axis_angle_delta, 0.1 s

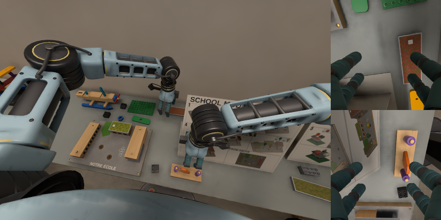R 276 -58 132, 0 0 -100, -100 -2 0, 66, tips 19 -41 131, 19 41 131, -19 41 131, -19 -41 131. L 488 67 111, -2 1 -100, 98 -18 -2, 69, tips 19 42 131, 19 -43 131, -19 -43 131, -19 43 131. Base. Camera 127 13 586, 58 10 -80, 17 -98 0

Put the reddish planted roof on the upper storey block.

right position: 0.0 0.0 0.0; rotation: 0.99 -0.07 0.11 0.1; gripper: 6.6; index: 0.0 0.0 0.0
left position: 5.0 -4.3 -2.2; rotation: -0.03 -0.13 0.99 8.3; gripper: 6.9; thumb: 0.0 0.0 0.0; index: 0.0 0.0 0.0; middle: 0.0 0.0 0.0; ring: 0.0 0.1 0.0
base: 0.0 0.0 0.0
